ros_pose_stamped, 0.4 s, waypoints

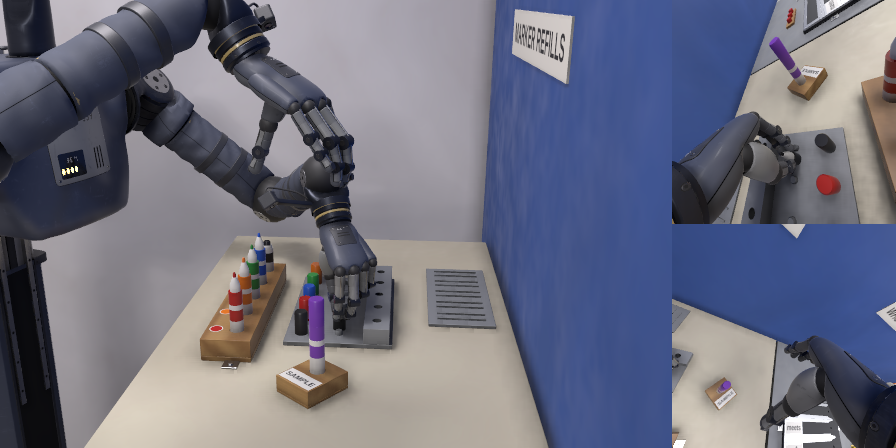R 580 -131 324, 0 0 -100, 100 0 0, 96, tips 15 -12 123, 21 106 124, 4 106 125, -13 107 122, -28 104 102. L 539 85 42, 0 0 -100, -72 70 0, 10, tips 15 -32 125, 24 -56 126, 7 -58 126, -10 -40 65, -21 -39 59. Base. Camera 945 -867 517, -38 87 -31, 92 39 -1
right_pose: {position: {x: 0.5799, y: -0.1310, z: 0.3238}, orientation: {x: -0.707, y: -0.707, z: 0.000, w: 0.000}}
right_gripper: {position: 0.0960}
right_thumb: {thumb_x: 0.0150, thumb_y: -0.0120, thumb_z: 0.1231}
right_index: {index_x: 0.0211, index_y: 0.1056, index_z: 0.1242}
right_middle: {middle_x: 0.0040, middle_y: 0.1063, middle_z: 0.1253}
right_ring: {ring_x: -0.0125, ring_y: 0.1067, ring_z: 0.1216}
right_little: {little_x: -0.0281, little_y: 0.1044, little_z: 0.1022}
left_pose: {position: {x: 0.5388, y: 0.0854, z: 0.0424}, orientation: {x: -0.390, y: 0.921, z: 0.001, w: 0.001}}
left_gripper: {position: 0.0099}
left_thumb: {thumb_x: 0.0148, thumb_y: -0.0319, thumb_z: 0.1248}
left_index: {index_x: 0.0238, index_y: -0.0557, index_z: 0.1257}
left_middle: {middle_x: 0.0067, middle_y: -0.0578, middle_z: 0.1258}
left_ring: {ring_x: -0.0097, ring_y: -0.0401, ring_z: 0.0653}
left_little: {little_x: -0.0214, little_y: -0.0394, little_z: 0.0589}
base: {forward: 0.0000, left: 0.0000, turn_left: 0.000}

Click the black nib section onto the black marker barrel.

right_pose: {position: {x: 0.5799, y: -0.1311, z: 0.3237}, orientation: {x: -0.707, y: -0.707, z: 0.000, w: 0.000}}
left_pose: {position: {x: 0.5335, y: 0.0886, z: 0.0592}, orientation: {x: -0.382, y: 0.924, z: 0.001, w: 0.001}}
left_gripper: {position: 0.0000}
left_thumb: {thumb_x: 0.0159, thumb_y: -0.0377, thumb_z: 0.1236}
left_index: {index_x: 0.0235, index_y: -0.0536, index_z: 0.1246}
left_middle: {middle_x: 0.0066, middle_y: -0.0539, middle_z: 0.1245}
left_ring: {ring_x: -0.0096, ring_y: -0.0410, ring_z: 0.0613}
left_little: {little_x: -0.0211, little_y: -0.0405, little_z: 0.0551}
base: {forward: -0.0001, left: 0.0000, turn_left: 0.000}
